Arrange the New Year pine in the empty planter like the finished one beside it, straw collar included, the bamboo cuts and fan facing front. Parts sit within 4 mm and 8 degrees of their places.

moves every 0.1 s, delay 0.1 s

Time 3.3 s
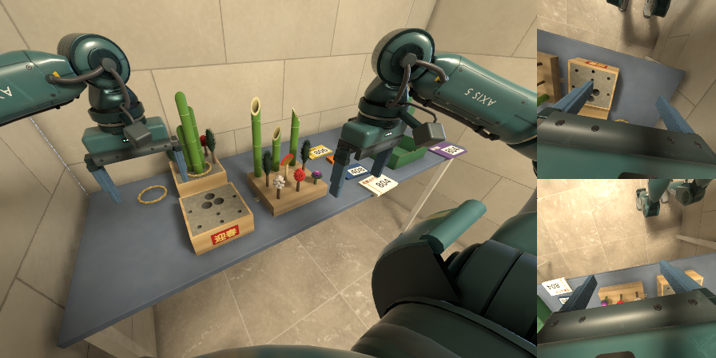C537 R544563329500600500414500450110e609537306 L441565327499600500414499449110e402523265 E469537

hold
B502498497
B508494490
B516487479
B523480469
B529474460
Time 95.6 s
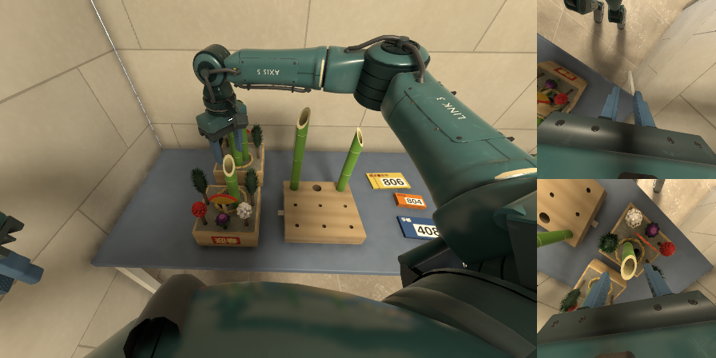C546 R475584355499600500433500426059e547528333 L411577274500600500407500463024e366533215 E478546

R539490506499519500500e536492496
R540492506500519499497
R540494505500518499500
R540496505499518500500
R541497507499519500500
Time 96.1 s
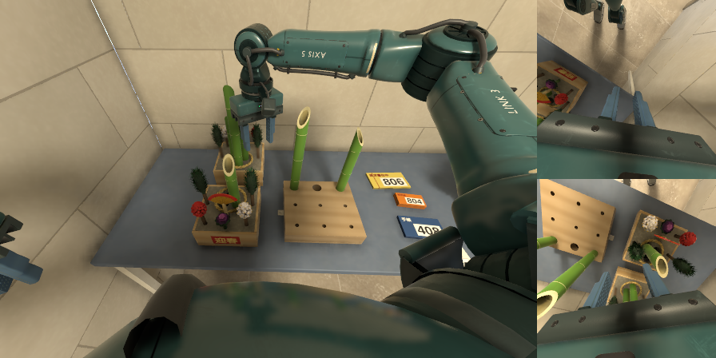C546 R495578358500600500412500452056e566524331 L411576274500600500407500463024e366533215 E478546

R541497507500519500500
R540498507500518499500
R540498508500518499497
R540499509500518500500
R540499509500519500496e526499486
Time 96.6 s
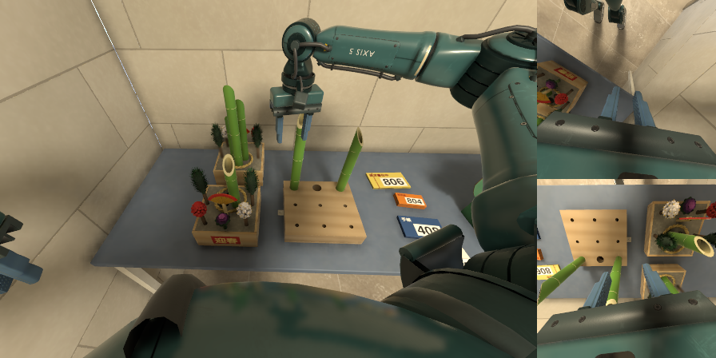C546 R517576362500600500401500485056e583525325 L411576274500600500407500463024e366532215 E478546

R540499510500519500500
R539499511500519500500
R540500512500518499500
R539499513500518499500
R539498513500519500500
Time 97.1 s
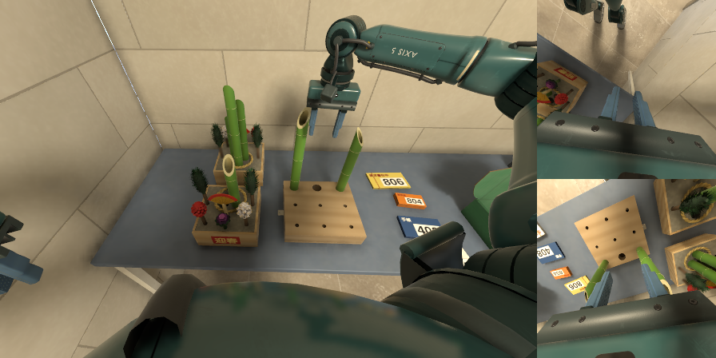C546 R539576367500600500402500520052e596527318 L411576274500600500407500463024e366533215 E478546

R539497514500519500500
R539497515500518500500
R537497515500518500500
R536497515500518499500
R530498514500514499500
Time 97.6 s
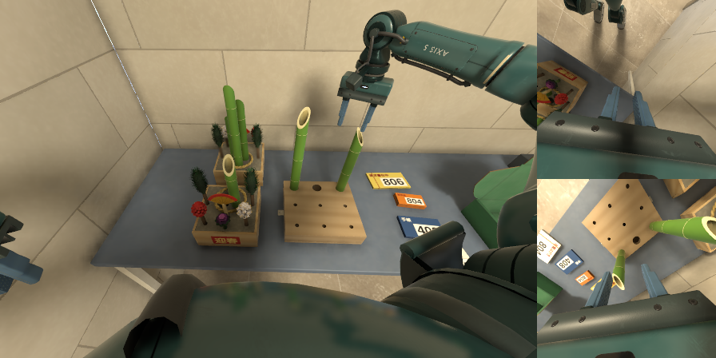C546 R560575374499600500415500552052e602529313 L411576274500600500407500463024e366533215 E478546

R523501511500508500500
R514502507500504500500
hold
hold
hold
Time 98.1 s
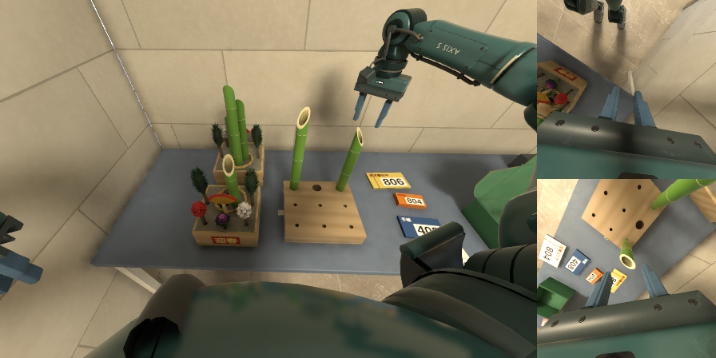C546 R570575379500600499424500565052e603530312 L411576274500600500407500463024e366533215 E478546

R500500500
hold
hold
R500509500500502500500
R499518499500505500496e502501498
R499525499
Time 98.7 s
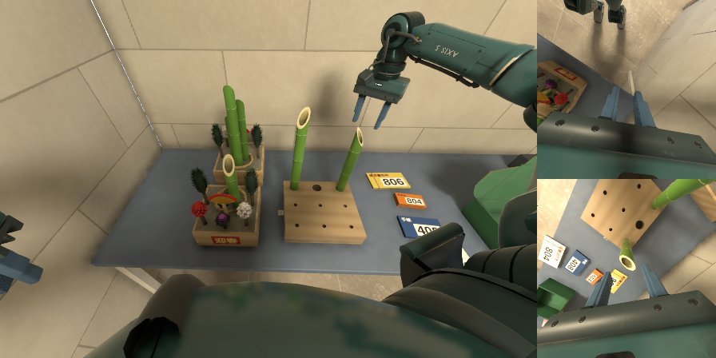C546 R570577379500600499425500566052e603530312 L411576274500600500407500463024e366532215 E478546

R499528500500502500500
R500531500
R500530500500500500495
R500526500
R500521500
